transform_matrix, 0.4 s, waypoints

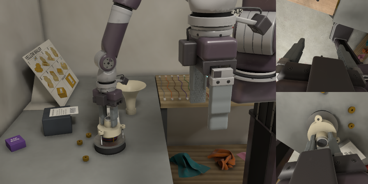R 453 -62 924, 1 1 -100, 82 -57 0, 34. L 277 461 1195, -1 0 -100, 0 -100 0, 94. Base. Camera 429 900 1399, -8 -93 -36, -99 10 -3
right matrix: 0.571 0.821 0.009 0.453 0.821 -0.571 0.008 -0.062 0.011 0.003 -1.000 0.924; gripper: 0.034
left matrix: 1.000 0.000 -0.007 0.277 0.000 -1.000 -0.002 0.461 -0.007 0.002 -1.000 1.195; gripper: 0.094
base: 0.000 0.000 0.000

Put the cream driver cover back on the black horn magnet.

right matrix: 0.571 0.821 0.010 0.453 0.821 -0.571 0.008 -0.062 0.013 0.003 -1.000 0.914; gripper: 0.025
left matrix: 1.000 0.000 -0.006 0.277 0.000 -1.000 -0.001 0.461 -0.006 0.001 -1.000 1.195
